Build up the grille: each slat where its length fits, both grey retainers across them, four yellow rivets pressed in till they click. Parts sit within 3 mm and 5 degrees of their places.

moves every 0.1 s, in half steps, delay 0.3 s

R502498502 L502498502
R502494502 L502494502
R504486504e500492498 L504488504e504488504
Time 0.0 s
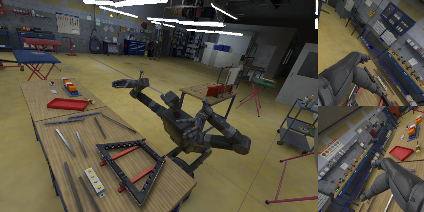C525 R443592513454511412411501546096t515488623i521606624m504606625r487607622l472604602e465636599 L551603413405524479477493597096t515512623i521394624m504394625r487393622l472396602e655630430

R507476505498500502500e502484500 L505478506e509476507
R509466507e506474501 L507468505498500502500e511462509
R507462505e508466503 L507462505e513452511
R504454504e513458505 L504454504e515440513
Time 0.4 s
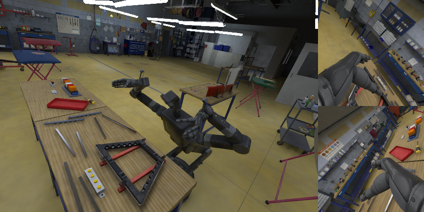C525 R443590513454511412411501546096t515488623i521606624m504606625r487607622l472604602e465636599 L551602413405524479477493597096t515512623i521394624m504394625r487393622l472396602e656629430

R502448502e515452505 L504450502e514432515
R502442502e514448503 L502442502e514426517
R502440502500500500500e514446503 L502440502e512426519
R500446502e515450505 L500444502e512430515
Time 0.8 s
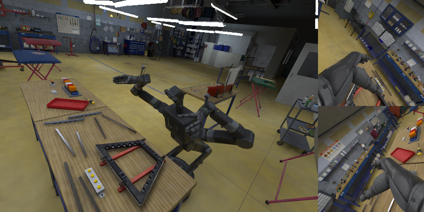C525 R445582514454510412411501546096t515488623i521606624m504606625r487607622l472604602e467629600 L552594414405523479477493597096t515512623i521394624m504394625r487393622l472396602e658620432

R500452502e515454507 L502452502e511436513
R500454502e513454507 L502454502e511438511
R502454502e513454507 L500454502e509438511
R500456502e513454507 L500454500e509440509
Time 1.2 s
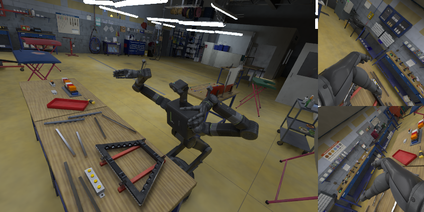C525 R445570514454510412411501546096t515488623i521606624m504606625r487607622l472604602e471616601 L553582414405523479477493597096t515512623i521394624m504394625r487393622l472396602e662603436

R500456500e513454505 L500454500e507440509
R498456500e513456505 L500456500e509442509
R500458500e511456505 L500456500e507442507
R500456500e511454505 L500456500e507442507
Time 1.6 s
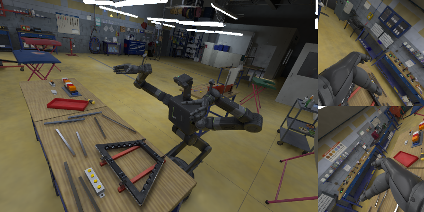C525 R445562515454510412411501546096t515488623i521606624m504606625r487607622l472604602e473610602 L553574414405523479477493597096t515512623i521394624m504394625r487393622l472396602e663594438

R500450500e510452503 L500452500e505440508
R498454500e510454503 L498454500e505440508
R498454500e510454503 L498452500e503440508
R498456500e510456503 L498454500e503442508
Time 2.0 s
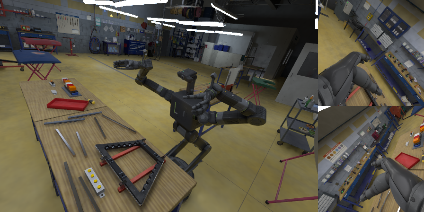C525 R445553514454510412411501546096t515488623i521606624m504606625r487607622l472604602e475601603 L553565414405523479477493597096t515512623i521394624m504394625r487393622l472396602e664582440

R498456500e508454501 L498454500e503444506
R498456500e508454501 L498454500e502444504
R498454498e508454501 L498454498e502444504
R498452498e508452499 L498452498e502444504
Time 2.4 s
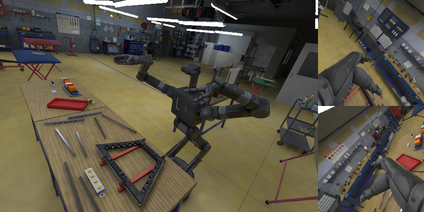C525 R444544514454510412411501546096t515488623i521606624m504606625r487607622l472604602e477591603 L552556414405523479477493597096t515512623i521394624m504394625r487393622l472396602e665570441

R498454498e506454499 L498454498e500446504
R496456500e506456499 L498454500e500448504
R496456500e506456499 L498456500e500450502
R496458500502500498500e504456500 L498456500e500450502
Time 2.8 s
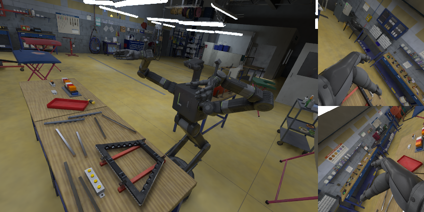C525 R444534514454510412411501546096t515488623i521606624m504606625r487607622l472604602e479580603 L552546413405523479477493597096t515512623i521394624m504394625r487393622l472396602e666556442

R498458498e504456500 L498458500e500450500
R498454498e504456498 L498454498e498448500
R498452498e502456498 L498452498e498448500
R498452500e502454498 L498450498502500498500e498448500
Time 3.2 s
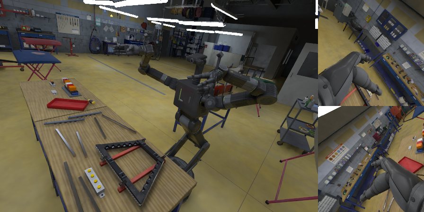C525 R444527514454511412411501546096t515488623i521606624m504606625r487607622l472604602e480574603 L552538413405523479477493597096t515512623i521394624m504394625r487393622l472396602e666549443

R498456500e502456500 L498454500e498452498
R498460500e500460500 L498460500e498456496
R498468500e498466500 L498468500e499462494
R498476500e498476500 L498476500e499472494
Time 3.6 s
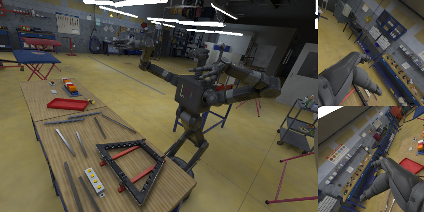C525 R444518514454511412411501546096t515488623i521606624m504606625r487607622l472604602e480565603 L552529413405524479477493597096t515512623i521394624m504394625r487393622l472396602e666539443

R498484500 L498484500e499486494
hold
hold
hold
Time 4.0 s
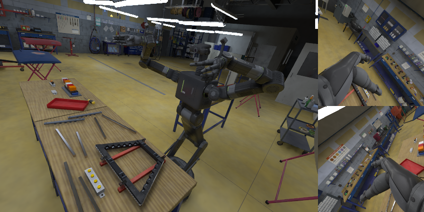C525 R443512513454511412411501546096t515488623i521606624m504606625r487607622l472604602e480558603 L551524413405524479477493597096t515512623i521394624m504394625r487393622l472396602e665531442

hold
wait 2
B501498500
B503492500
B506484500
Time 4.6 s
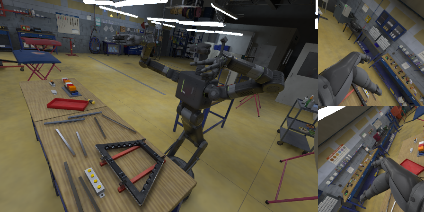C525 R443512513454511412411501546096t515488623i521606624m504606625r487607622l472604602e480557603 L551523413405524479477493597096t515512623i521394624m504394625r487393622l472396602e665531441

B509476500
B512468500
B514461500
B516455500
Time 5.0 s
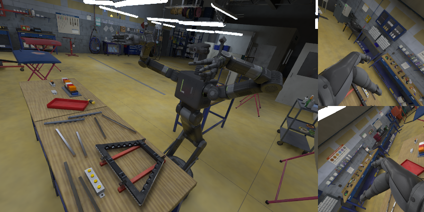C525 R439511516454511412411501546096t515488623i521606624m504606625r487607622l472604602e475557607 L547523416405524479477492597096t515512623i521394624m504394625r487393622l472396602e660530445

B519450501
B520446501
B522441500
B523438500
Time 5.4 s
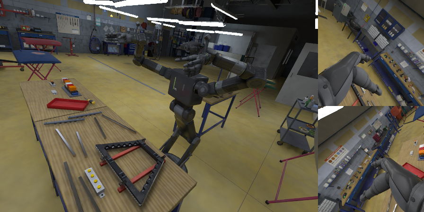C525 R422511529454511412411501546096t515488623i521606624m504606625r487607622l472604602e459557618 L530523429405524479477493597096t515512623i521394624m504394625r487393622l472396602e644530457

B524435500
B524434501
B524434500
B524436500
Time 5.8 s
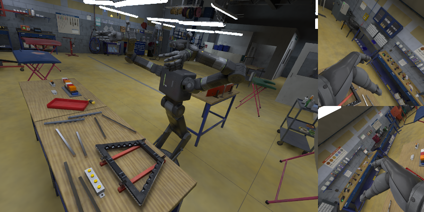C525 R402511542454511412411501546096t515488623i521606624m504606625r487607622l472604602e442557630 L510523442405524479477493597096t515512623i521394624m504394625r487393622l472396602e627531469

B524437500
B522441501
B521443501
B519449500
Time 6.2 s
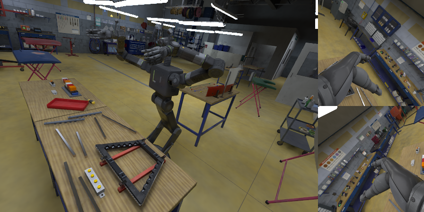C525 R377512560454511412411501546096t515488623i521606624m504606625r487607622l472604602e417557647 L485523460405524479476493597096t515512623i521394624m504394625r487393622l472396602e602531486

B517455500
B514460500
L508500495 B512467500
B509475500
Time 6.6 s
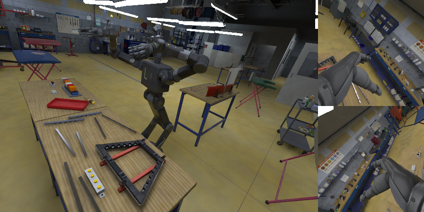C525 R356512575455511412411501546096t515488623i521606624m504606625r487607622l472604602e396557662 L464523475405524479476493597096t515512623i521394624m504394625r487393622l472396602e581531501

B507483500
B504490500
hold
hold
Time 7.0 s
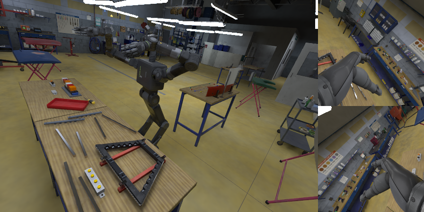C525 R344512583455511412411502546096t515488623i521606624m504606625r487607622l472604602e383557671 L453523483405524479476493597096t515512623i521394624m504394625r487393622l472396602e569531510

hold
hold
hold
hold
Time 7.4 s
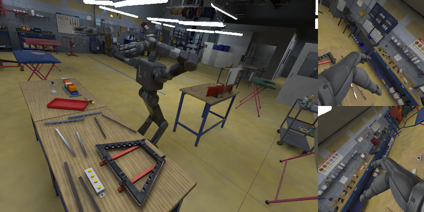C525 R344511583455511412411501546096t515488623i521606624m504606625r487607622l472604602e381557672 L452523483405524479476493597096t515512623i521394624m504394625r487393622l472396602e567531512

hold
hold
hold
hold
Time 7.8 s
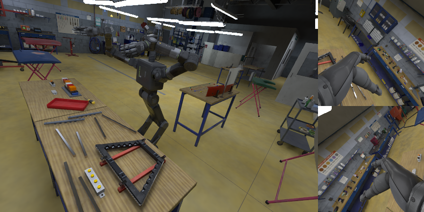C525 R344511583454511412411501546096t515488623i521606624m504606625r487607622l472604602e381557673 L452523483405524479476493597096t515512623i521394624m504394625r487393622l472396602e566531512

Lr500501500
Li501500500m501500500r500518501l500505503
Li502500500r501547490l503533506
Li502500500m502500500r502562461l507560489
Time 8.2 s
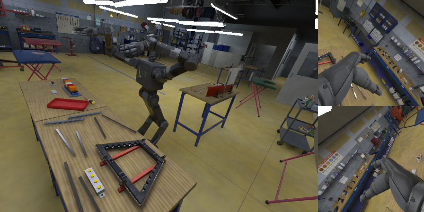C525 R344511583454511412411501546096t515488623i521606624m504606625r487607622l472604602e381557673 L453523483405524479476493597096t515512623i521394624m504394625r487393622l472396602e566531512

Lr502544450l507557460
Lr502518457l502529455
hold
Ll500499489
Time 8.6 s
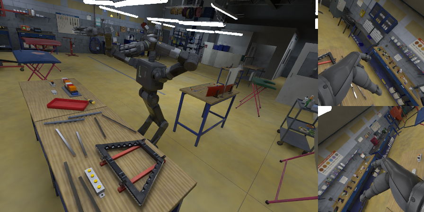C525 R344511583454511412411501546096t515488623i521606624m504606625r487607622l472604602e381557673 L452523483405524479476493597096t515512623i523395624m506394625r489453598l477445601e566531512

Lr500500498l501500495
L500500500
L500506498498502496500
L501514492497502492500
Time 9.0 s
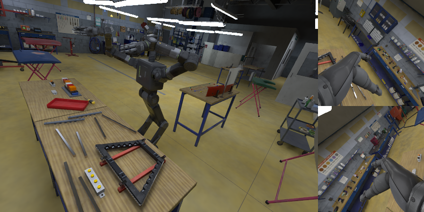C525 R344511583454511412411501546096t515488623i521606624m504606625r487607622l472604602e381557673 L452523483405524479476493597096t515512623i523394624m506394625r490460567l478461562e566531512

L503524488495504486500
L504534483492506483500e504530480
L504546480490508479500e503540472
L504558476487510475500e503546470
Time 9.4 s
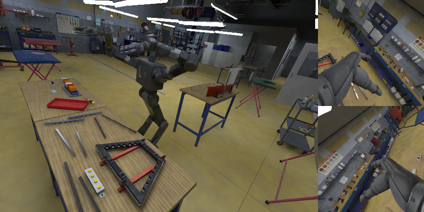C525 R344511583455511412411501546096t515488623i521606624m504606625r487607622l472604602e381557673 L453525482406527479477495597096t515512623i523394624m506394625r490460566l479461559e567531511

L503568474485512471500e503552470
L502578476485514467500e503560468
L500588480482518464500e499568466
L498598482480520460500e496578464
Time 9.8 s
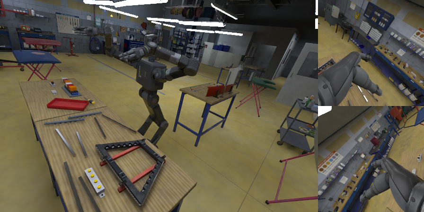C525 R344511583455511412411501546096t515488623i521606624m504606625r487607622l472604602e381557673 L454536478410540482483505598096t515512623i523394624m506394625r490460566l479461559e567538507

L496610484478524458500e494590464
L495620486478526456500e491598467
L491628491476526458500e487610469
L489630495478524462500e477618474
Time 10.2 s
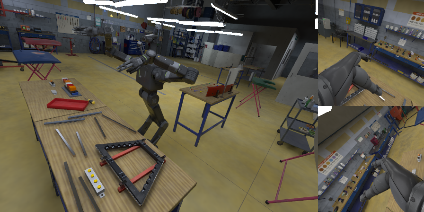C525 R344512583455511412411501546096t515488623i521606624m504606625r487607622l472604602e381557673 L454558473422562487501522597096t515512623i523394624m506394625r490460566l479461559e567556498

L488630499481520466500e474626482
L488628501483516470500e469628493
L484626506483512472500e464630502
L485622512485508475500e461630514
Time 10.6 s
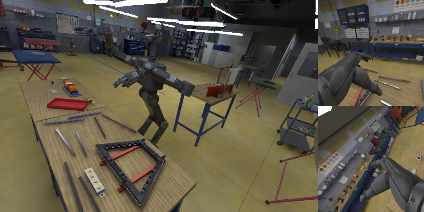C525 R344511583455511412411501546096t515488623i521606624m504606625r487607622l472604602e381557673 L453581472437577488522532592096t515512623i523394624m506394625r490460566l479461559e564573494

L484616522488504477500e458628522
L483610530490502479500e455622533
L482604540490502481500e452620545
L482594546492504481500e453612555
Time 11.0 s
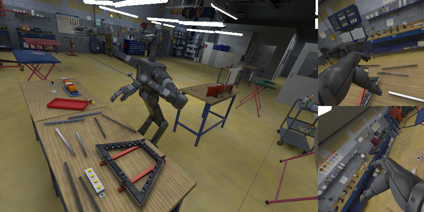C525 R344511583454511412411501546096t515488623i521606624m504606625r487607622l472604602e381557673 L450606472451586484536536586096t515512623i523394624m506394625r490460566l479461559e558599494

L483588554492504481500e454606563
L484576558492502483500e452594567
L484566564494502484500e453586571
L484554566497502486500e453576573
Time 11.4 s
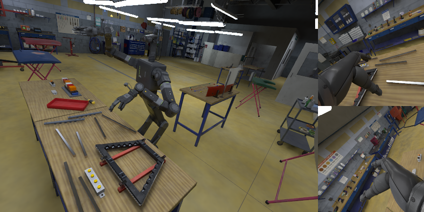C525 R344511583454511412411501546096t515488623i521606624m504606625r487607622l472604602e381557673 L447627480463591479542536583096t515512623i523394624m506394625r490460566l479461559e549623502

L486546564497502486500e455566575
L488538561497502486500e459554574
L490530559499500488500e463546570
L491522553499500490500e464538564
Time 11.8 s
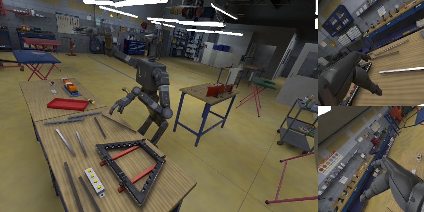C525 R344512583454511412411501546096t515488623i521606624m504606625r487607622l472604602e381557673 L445640492472593476547534581096t515512623i523394624m506394625r490460566l479461559e540640516

L495516549499500492500e470532559
L496512541499500492500e475524553
L497508534501500494500e478518544
L499506528502500496500e481512534
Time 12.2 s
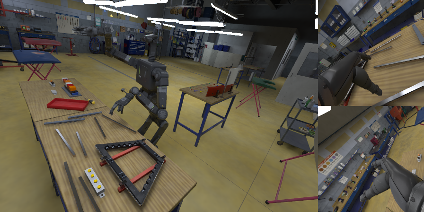C525 R344512583454511412411501546096t515488623i521606624m504606625r487607622l472604602e381557673 L443646503480595475550532580096t515512623i523394624m506394625r490460566l479461559e532650530

L500502520500500496500e486510525
L499500512
hold
hold
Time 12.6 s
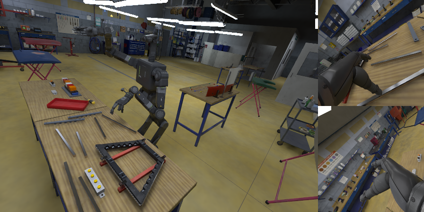C525 R344512583454511412411501546096t515488623i521606624m504606625r487607622l472604602e381557673 L442648510484596475551530581096t515512623i523394624m506394625r490460566l479461559e528654539

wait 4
L504498498
hold
hold
L502498500
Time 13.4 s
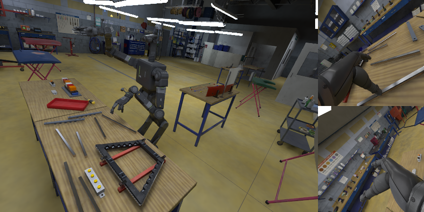C525 R344512583455511412411501546096t515488623i521606624m504606625r487607622l472604602e381557673 L442648511484596475552530580096t515512623i523394624m506394625r490460566l479461559e527655541

hold
L502498502502500500500t500496501i500507501m500504500
L505502508508500497500t500491501i500513501m500509500
L508510515513500493500t500489501i501514501m500512500
L508532521519500488500t500487500i501512500m500512500
L508554519521500486500t500488500i500511500m500512500
